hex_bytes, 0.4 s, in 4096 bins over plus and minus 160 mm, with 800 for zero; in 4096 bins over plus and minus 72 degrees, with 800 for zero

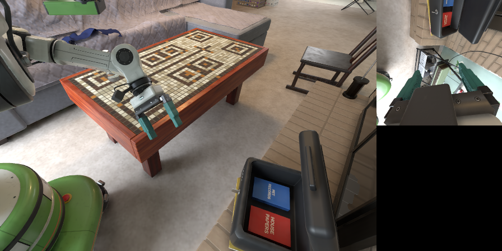R -70 388 372, 47 67 -57, 78 -62 -8, 94. Camera 1080, 0 71 71, 100 -1 0

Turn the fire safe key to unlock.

8718ADC3F6BF7B56B9703
